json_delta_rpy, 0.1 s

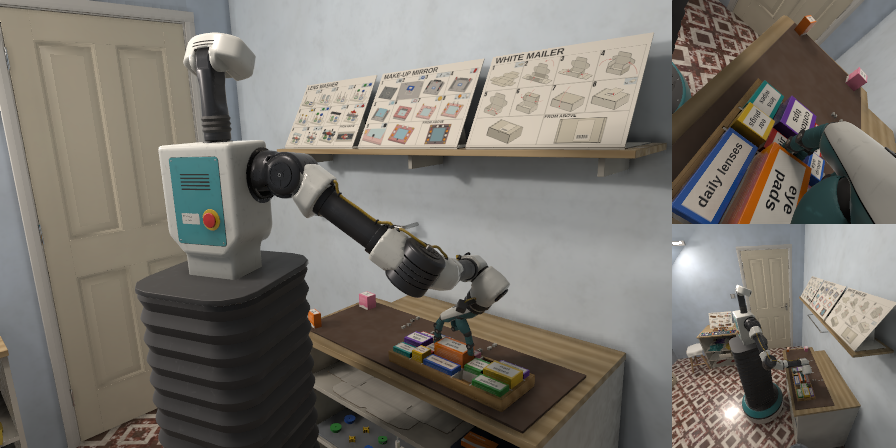R 321 -471 84, 4 -1 -100, 39 92 1, 89, tips 15 -4 124, 24 101 125, 6 100 125, -10 43 56, -22 42 51. Base. Camera -891 -733 699, 88 44 -21, 43 -90 -6

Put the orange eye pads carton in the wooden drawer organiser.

{"arm": {"position": {"x": 0.4, "y": -0.1, "z": -2.4}, "rotation": {"roll": 0.0, "pitch": 0.3, "yaw": 0.0}, "grip": 0.77}}
